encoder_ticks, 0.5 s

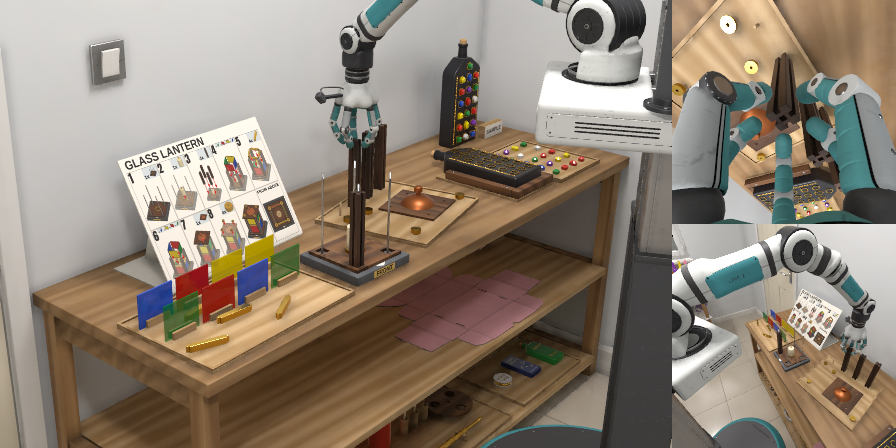R joints 33 68 64 0 48 71, 623 -364 187, 0 0 -100, -25 -97 0, 46, tips 0 -31 146, 29 -9 147, 18 25 146, -18 25 146, -29 -10 146. Torso joints 860. Base. Camera 100 2000 988, 22 -89 -39, -97 -24 1
2423,2825,2774,2050,2594,2859,46,0,-31,146,29,-9,147,18,25,146,-18,25,146,-29,-10,146,860,0,0,2048

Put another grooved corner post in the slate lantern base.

2423,2844,2761,2050,2587,2859,19,0,-18,146,17,-6,147,11,15,146,-10,15,146,-17,-6,146,860,0,0,2048
